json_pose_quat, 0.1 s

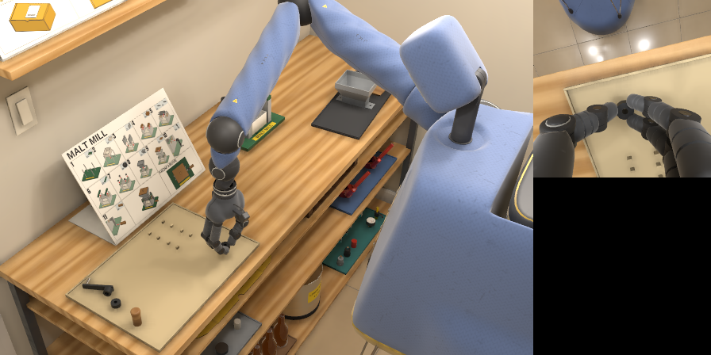R 593 24 71, 1 1 -100, 31 95 1, 11, tips 0 -17 175, 15 15 177, -15 18 178. Base. Camera -147 1031 1297, 41 -67 -63, -85 -53 1
{"arm": {"position": [0.593, 0.024, 0.071], "rotation": [0.003, 0.156, 0.988, 0.005], "gripper": 0.011, "thumb": [0.000, -0.017, 0.175], "index": [0.015, 0.015, 0.177], "middle": [-0.015, 0.018, 0.178]}, "base": [0.000, 0.000, 0.000]}

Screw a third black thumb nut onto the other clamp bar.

{"arm": {"position": [0.612, -0.022, 0.088], "rotation": [0.001, 0.030, 1.000, 0.000], "gripper": 0.000, "thumb": [0.000, -0.008, 0.172], "index": [0.015, 0.009, 0.175], "middle": [-0.015, 0.008, 0.175]}}
